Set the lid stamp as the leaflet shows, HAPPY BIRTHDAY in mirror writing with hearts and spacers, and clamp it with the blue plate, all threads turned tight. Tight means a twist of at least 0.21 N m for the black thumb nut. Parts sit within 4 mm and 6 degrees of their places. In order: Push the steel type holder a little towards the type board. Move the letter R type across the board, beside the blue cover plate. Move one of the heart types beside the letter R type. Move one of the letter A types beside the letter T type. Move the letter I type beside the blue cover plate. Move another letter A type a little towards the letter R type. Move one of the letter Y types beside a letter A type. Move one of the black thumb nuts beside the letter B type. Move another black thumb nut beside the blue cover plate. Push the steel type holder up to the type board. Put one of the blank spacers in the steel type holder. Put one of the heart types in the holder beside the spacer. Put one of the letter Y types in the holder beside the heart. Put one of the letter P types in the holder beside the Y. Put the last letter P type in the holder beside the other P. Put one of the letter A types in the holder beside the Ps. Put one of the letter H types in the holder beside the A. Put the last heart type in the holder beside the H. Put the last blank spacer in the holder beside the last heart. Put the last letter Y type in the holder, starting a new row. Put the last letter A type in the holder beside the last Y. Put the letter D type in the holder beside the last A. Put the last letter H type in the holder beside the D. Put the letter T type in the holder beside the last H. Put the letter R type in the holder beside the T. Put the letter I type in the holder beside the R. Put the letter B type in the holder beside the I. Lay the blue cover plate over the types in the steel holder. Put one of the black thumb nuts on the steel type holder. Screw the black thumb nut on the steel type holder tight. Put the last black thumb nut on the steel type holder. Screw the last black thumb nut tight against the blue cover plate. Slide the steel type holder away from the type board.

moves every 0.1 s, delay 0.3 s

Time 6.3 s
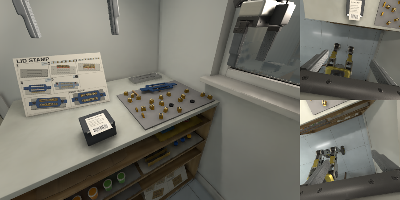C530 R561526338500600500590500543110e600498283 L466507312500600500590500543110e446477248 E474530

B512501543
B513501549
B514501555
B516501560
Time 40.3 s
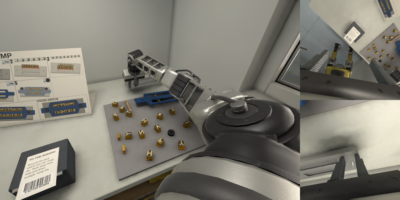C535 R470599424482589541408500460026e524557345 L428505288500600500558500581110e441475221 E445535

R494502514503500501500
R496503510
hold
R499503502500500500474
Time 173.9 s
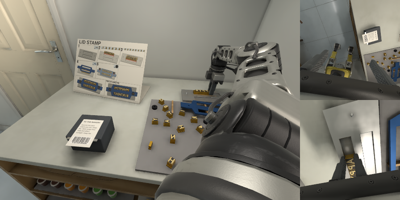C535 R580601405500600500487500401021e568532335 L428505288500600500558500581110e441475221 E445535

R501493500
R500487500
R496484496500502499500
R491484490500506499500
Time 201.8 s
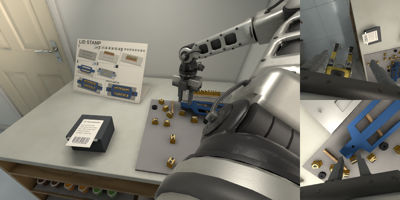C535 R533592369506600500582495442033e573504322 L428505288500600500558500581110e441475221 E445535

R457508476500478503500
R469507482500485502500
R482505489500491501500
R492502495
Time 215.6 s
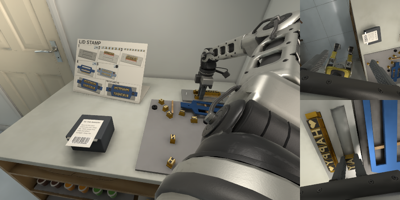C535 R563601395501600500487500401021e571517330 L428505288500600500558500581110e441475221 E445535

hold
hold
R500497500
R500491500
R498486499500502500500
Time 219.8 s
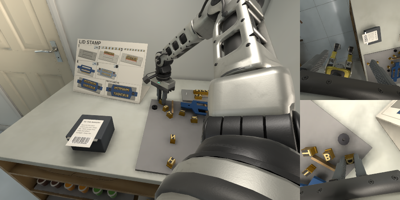C535 R511601386500600500434500575021e542502338 L428505288500600500558500581110e441475221 E445535

R514485502500484499500
R523491503500473500500
R532496505500463500500
R538500506500457500500
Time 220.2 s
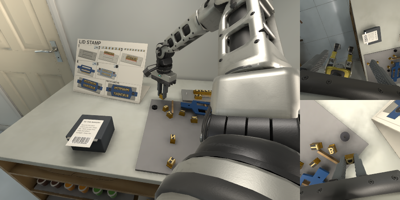C535 R511593386500600500433500574021e544498335 L428505288500600500558500581110e441475221 E445535

R540501506500455499500
R540500506500454499500
R539499506500454500500
R539500506500454500500
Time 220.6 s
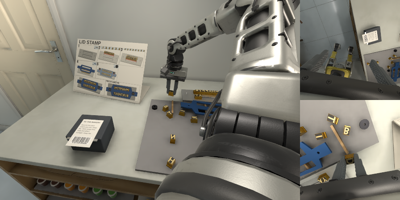C535 R525590388500600500405500530021e556501332 L428505288500600500558500581110e441475221 E445535

R540500506500454499500
R540500506500454499500
R539500506500454500500
R538500505500455500500
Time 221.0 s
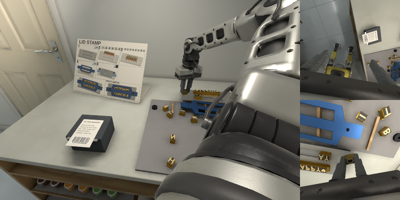C535 R542590390500600500407500463021e566506329 L428505288500600500558500581110e441475221 E445535

R536501505500457500500
R529504504500465500500
R520507503500476500500
R511510502501487499500
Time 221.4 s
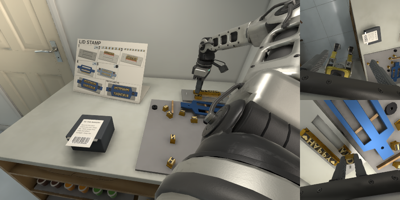C535 R559590393500600500450500413021e572510326 L428505288500600500558500581110e441475221 E445535

R504513501501495499500
R500514500
R500512500
R500507500
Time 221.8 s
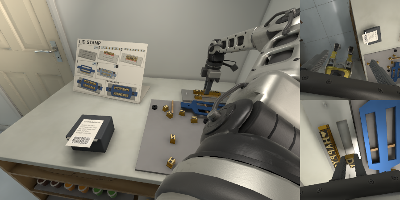C535 R568592394500600500485500401021e574514326 L428505288500600500558500581110e441475221 E445535

R500503500
hold
hold
hold
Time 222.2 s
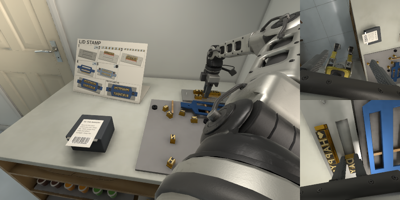C535 R569598394500600500487500401021e574516327 L428505288500600500558500581110e441475221 E445535

R499500500500493500500
R499500500500487500500
R499500499499490500500
hold
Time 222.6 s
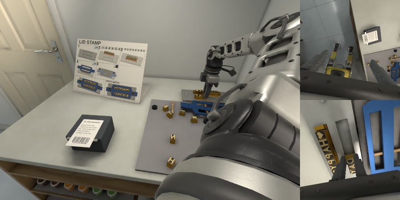C535 R569598394500600500488500401021e574516327 L428505288500600500558500581110e441475221 E445535

hold
hold
hold
R500501500500499500500
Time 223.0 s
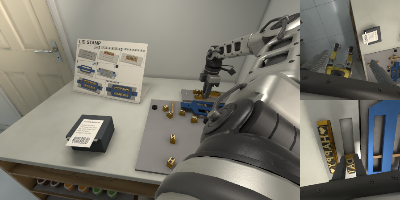C535 R568598394500600500500500400021e574516327 L428505288500600500558500581110e441475221 E445535

R500502500
R500503500501499500500
R500503501
R499502502
R498503503
R497503502
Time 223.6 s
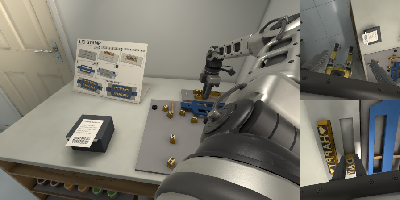C535 R568599394500600500501500400021e574517327 L428505288500600500558500581110e441475221 E445535

R496503500
R497505499
R498507498
hold
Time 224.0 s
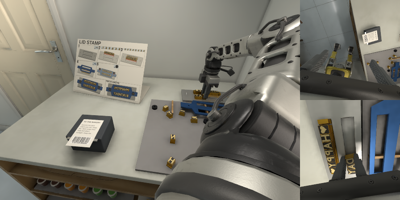C535 R568599395501600501501501400021e574517328 L428505288500600500558500581110e441475221 E445535

hold
R498507499
hold
hold
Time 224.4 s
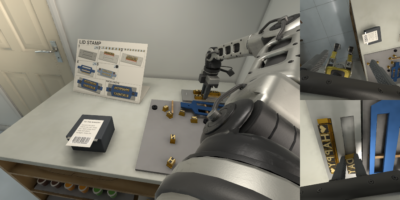C535 R568599395501600502501502400021e574517328 L428505288500600500558500581110e441475221 E445535

R498506499
R499505499
R499505498
R498505498
hold
R498504498
R497504498
hold
R497505499
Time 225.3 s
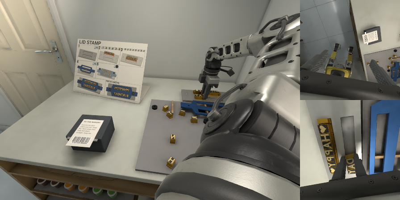C535 R568599395501600502501502400021e574517328 L428505288500600500558500581110e441475221 E445535

R497505500498499501500
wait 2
R498504500
R499504500
R499505500
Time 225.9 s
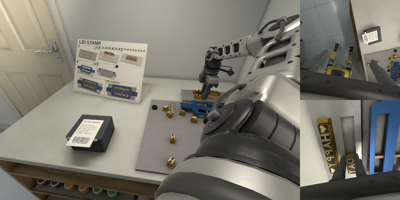C535 R568599395501600501501501400021e573517328 L428505288500600500558500581110e441475221 E445535

R499505499
R500504499
R500504498
R500504497
hold
R500505497
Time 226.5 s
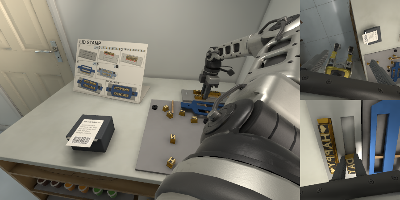C535 R568599395500600501501501400021e574517328 L428505288500600500558500581110e441475221 E445535

R499505497
R498504497
hold
R497505497
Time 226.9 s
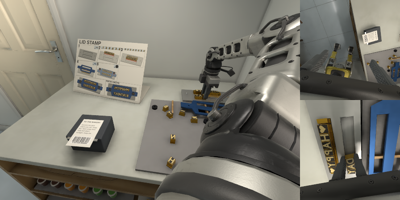C535 R568599394500600501501501400021e574517328 L428505288500600500558500581110e441475221 E445535

R496505498
R495505498
R495505499
R494505500
hold
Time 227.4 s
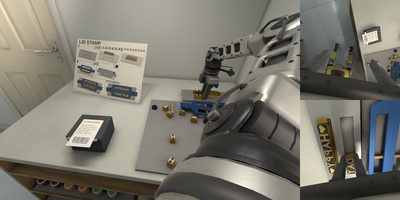C535 R568599394501600501501501400021e574516328 L428505288500600500558500581110e441475221 E445535

R494505502
R493505503
hold
R494505503
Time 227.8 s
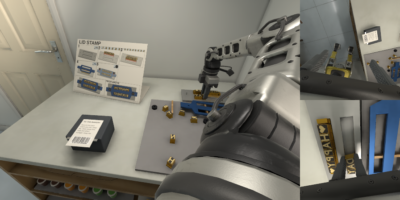C535 R567599395502600501501501400021e573517328 L428505288500600500558500581110e441475221 E445535

R496504502500500502500
R497505502
R498505500
R499504499
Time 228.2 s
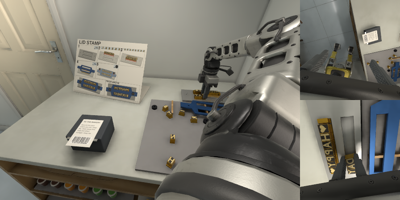C535 R567599395502600500501500400021e573518329 L428505288500600500558500581110e441475222 E445535

R499504499
R500505498
hold
R500504499
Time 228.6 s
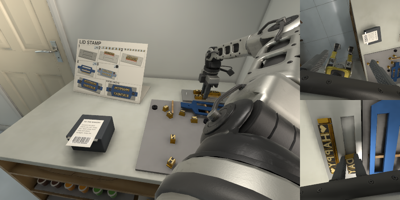C535 R568599395501600500501500400021e573517328 L428505288500600500558500581110e441475221 E445535

R501504499
hold
R502504498
R503505498
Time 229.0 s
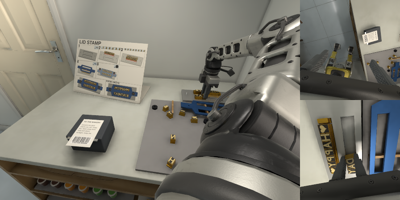C535 R568599395500600501501501400021e574517328 L428505288500600500558500581110e441475221 E445535

R503504499
R503504499
R502504498
hold
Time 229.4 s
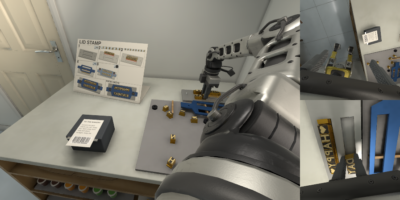C535 R568599395500600501501501400021e574517328 L428505288500600500558500581110e442475221 E445535

R500504498
R500504498
R499504497
R499504496
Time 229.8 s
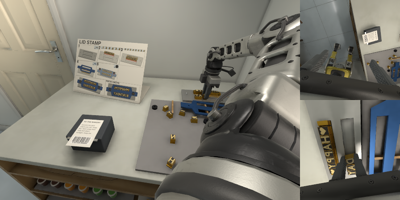C535 R569599394500600501501501400021e574517328 L428505288500600500558500581110e441475221 E445535

R498505496
R497505496
R496505496
R495505495
R493505494
